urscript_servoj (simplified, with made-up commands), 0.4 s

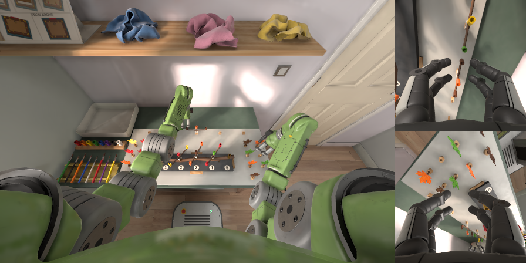R joints 33 -21 64 72 132 149 -52, 429 -356 1024, 13 17 -98, -81 59 0, 34, tips 19 -25 146, 18 25 147, -18 25 146, -18 -25 146. L joints -14 28 35 32 138 115 -16, 628 83 977, 4 6 -100, 99 15 5, 34, tips 19 25 147, 18 -25 146, -18 -25 147, -18 25 147. Torso joints 846. Base. Head 0 57. Camera 104 -1 1679, 54 0 -84, 0 -100 0
right: servoj([0.5679, -0.3657, 1.1095, 1.2601, 2.3071, 2.6045, -0.9089])
right: rq_move(187)
right: set_thumb([0.019, -0.025, 0.146])
right: set_index([0.018, 0.025, 0.147])
right: set_middle([-0.018, 0.025, 0.146])
right: set_ring([-0.018, -0.025, 0.146])
left: servoj([-0.2387, 0.4819, 0.6173, 0.5583, 2.4083, 1.9987, -0.2711])
left: rq_move(186)
left: set_thumb([0.019, 0.025, 0.147])
left: set_index([0.018, -0.025, 0.146])
left: set_middle([-0.018, -0.025, 0.147])
left: set_ring([-0.018, 0.025, 0.147])
set_torso([0.846])
set_base([0.000, 0.000, 0.0000])
set_head([0.0002, 0.9953])

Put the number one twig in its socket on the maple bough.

right: servoj([0.5678, -0.3641, 1.1085, 1.2594, 2.3070, 2.6041, -0.9086])
left: servoj([-0.1019, 0.4973, 0.4749, 0.5462, 2.5296, 1.7533, -0.4176])
left: set_index([0.018, -0.025, 0.147])
set_head([-0.0014, 0.9956])
